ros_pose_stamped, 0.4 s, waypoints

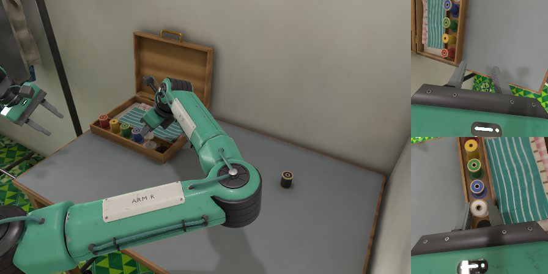R 592 -236 82, 12 57 -81, 98 -21 0, 30. L 455 -4 142, 40 -33 -86, -86 18 -47, 51. Base. Camera -118 -672 676, 75 26 -61, 33 -95 0
right_pose: {position: {x: 0.5925, y: -0.2355, z: 0.0820}, orientation: {x: -0.741, y: -0.598, z: -0.239, w: 0.192}}
right_gripper: {position: 0.0298}
left_pose: {position: {x: 0.4554, y: -0.0035, z: 0.1421}, orientation: {x: -0.583, y: 0.767, z: -0.262, w: 0.059}}
left_gripper: {position: 0.0508}
base: {forward: 0.0000, left: 0.0000, turn_left: 0.000}

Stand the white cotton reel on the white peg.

right_pose: {position: {x: 0.5927, y: -0.2341, z: 0.0756}, orientation: {x: -0.741, y: -0.598, z: -0.239, w: 0.192}}
right_gripper: {position: 0.0261}
left_pose: {position: {x: 0.4555, y: -0.0028, z: 0.1421}, orientation: {x: -0.585, y: 0.766, z: -0.260, w: 0.059}}
base: {forward: 0.0000, left: 0.0000, turn_left: 0.001}
